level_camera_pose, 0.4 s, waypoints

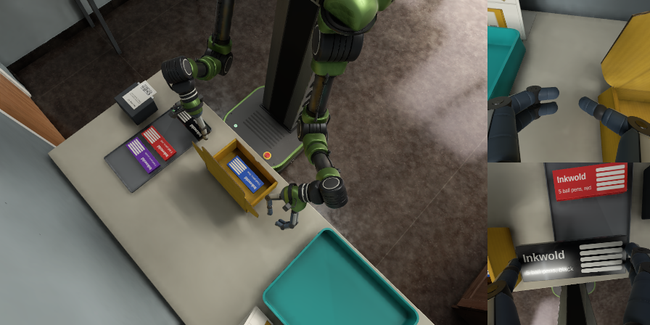R -177 1039 518, -12 99 -8, -66 -2 75, 126, tips 0 -79 142, 12 86 139, -12 87 138. L 116 1041 158, -53 69 -49, -68 -1 73, 26, tips 0 22 130, 12 -21 130, -12 -22 130. Base. Camera 1943, 2 94 33, 100 -2 0
R456760380488599492434498575126t500500500i500500500m500500500 L529760290447569451432499573026t500500500i500500500m500500500 B500500500

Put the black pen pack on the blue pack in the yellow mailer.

R480758366488599492436498577126t500523507i500479509m500484507 L529760289447569451432500574027m500500501 B500499500
